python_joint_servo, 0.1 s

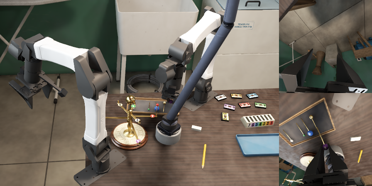R joints 91 -13 122 63 89 -29, 75 -96 89, -1 12 -99, -86 -51 -5, 17. L joints -11 -2 97 67 88 0, 348 349 162, 31 3 -95, -17 99 -2, 75. Camera -591 815 946, 55 -59 -59, -71 -70 4
right.servo_j([1.592, -0.221, 2.138, 1.107, 1.560, -0.512])
right.gripper.move(0.017)
left.servo_j([-0.184, -0.037, 1.690, 1.176, 1.543, -0.008])
left.gripper.move(0.075)

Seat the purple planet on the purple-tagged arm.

right.servo_j([1.570, -0.267, 2.032, 1.136, 1.517, -0.486])
right.gripper.move(0.015)
